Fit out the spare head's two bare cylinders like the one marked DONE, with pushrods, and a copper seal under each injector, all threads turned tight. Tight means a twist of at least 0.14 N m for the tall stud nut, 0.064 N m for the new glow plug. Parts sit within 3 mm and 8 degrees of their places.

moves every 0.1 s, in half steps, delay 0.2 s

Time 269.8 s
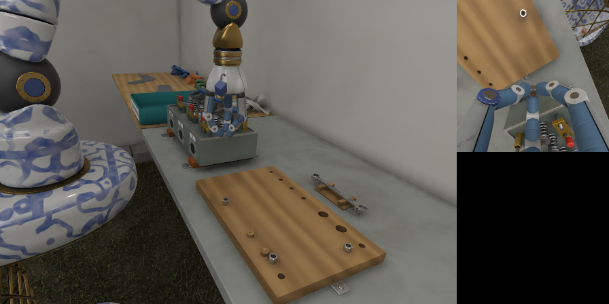C524 R498557410501600500417501556008t500488646i511506646m490505646e434447389

R487478601502446499500
R488476599503446501500
R487476601501446502500
R487476601500448500500
R487478601502448499500
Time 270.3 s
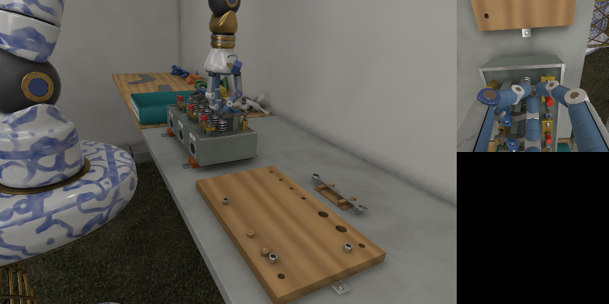C524 R495550436500600500400500509008t500488646i511506646m490505646e434449397

R489476600502446499500
R489478600502446499500e509526547
R489484600502448499500
R488494594503452501500
R493510569503466501500
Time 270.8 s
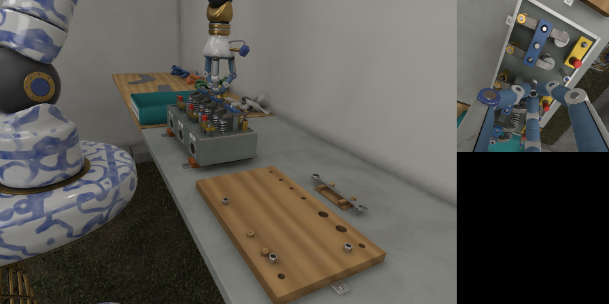C524 R492544463501600500408501461008t500488646i511506646m490505646e436455407

R497522542502482499500
R499518519
hold
hold
R499500498
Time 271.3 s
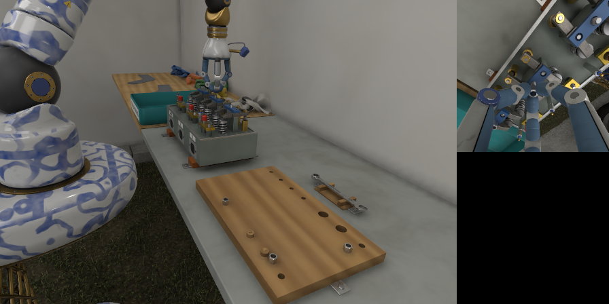C524 R490547477501600500418501442008t500488646i511506646m490505646e439462416

hold
R498506501501498502500
R498510501499498503500
R500512500
R500508500
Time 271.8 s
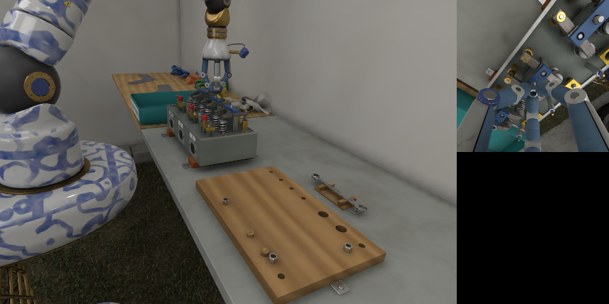C524 R490548477500600501419501442008t500488646i511506646m490505646e440461416

R499506498i489493494
R499504498500502500500
R499502498500516500500
R501500497500538500500
R501500497500568500500
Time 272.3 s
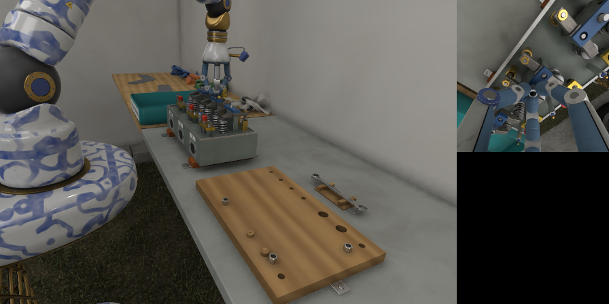C524 R490550477500600500418500443008t500488646i511506646m490505646e440462417

R501500497500596500500e481504515
R499500498500608500500
R499500498498612501500
R501500497498612501500
R501500497498612501500
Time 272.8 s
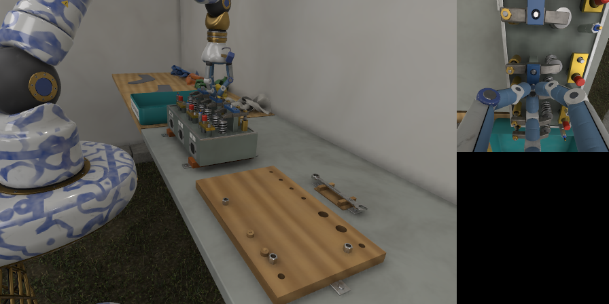C524 R490550477500600501401500514008t500488646i511506646m489505646e437463419

R499500498500612500500e479508520
R499500498500612500500
R499500498500612500500
R501500497498612501500
R499500498498612501500e480512522
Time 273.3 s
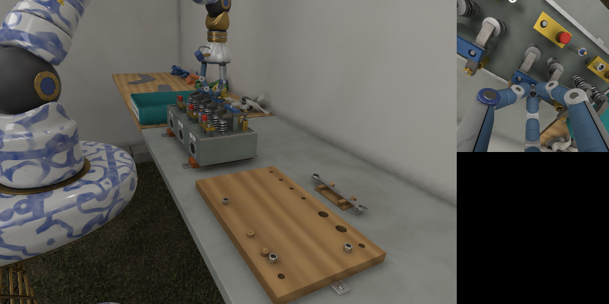C524 R490550477500600501461499592008t500488646i511506646m489506647e432464423

R500500500500612500500
R500500500500612500500
R502500499500610500500e481516519
R500500500500610500500
R500500500500612500500
